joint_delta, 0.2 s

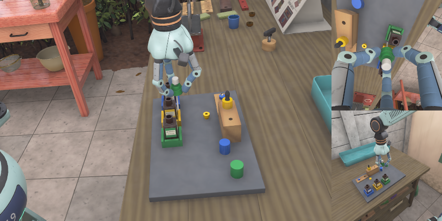R joints -33 20 93 -6 59 -147, 414 273 1000, 1 0 -100, -100 -5 -1, 23, tips 0 -20 146, 17 10 146, -16 9 146. Torso joints 238. Camera 624 -333 1423, -30 74 -60, 95 28 -12

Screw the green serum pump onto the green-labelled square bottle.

R492478543497487367485t500509496i488493494m512494494
